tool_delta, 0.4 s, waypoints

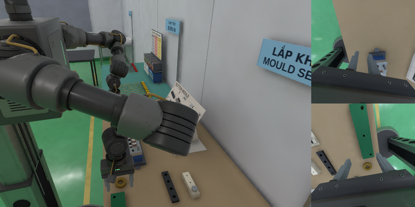R -134 599 485, 0 100 0, -97 0 -23, 74. L -235 584 982, 0 100 0, 100 0 -9, 26. Base. Camera 728, 0 46 89, 100 0 0

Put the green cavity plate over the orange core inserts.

R551516548500500500500 L500500500 B500500500
